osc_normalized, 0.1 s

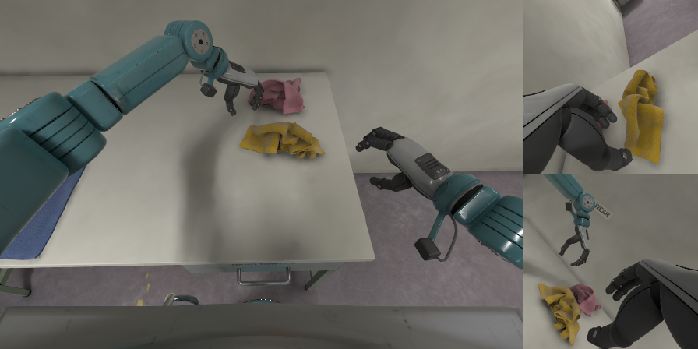R 390 -212 1036, 52 25 -82, 74 36 58, 56, tips 15 11 124, 21 82 125, 4 82 126. L 614 48 977, 3 5 -100, -47 88 3, 45, tips 15 -17 124, 21 -76 126, 4 -78 125. Base. Head 0 57. Camera 115 0 1424, 54 0 -84, 0 -100 0

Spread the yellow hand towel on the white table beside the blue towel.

[0.000, 0.000, 0.000, 0.000, 0.000, 0.000, -0.16, 0.000, 0.000, 0.000, 0.000, 0.000, 0.000, 0.000, 0.000, 0.000, 0.044, -0.020, 0.010, -0.013, -0.013, -0.031, 0.09, 0.000, 0.000, 0.000, 0.000, 0.000, 0.000, 0.001, 0.006, -0.003, 0.000, 0.000, 0.000, 0.000, 0.000]
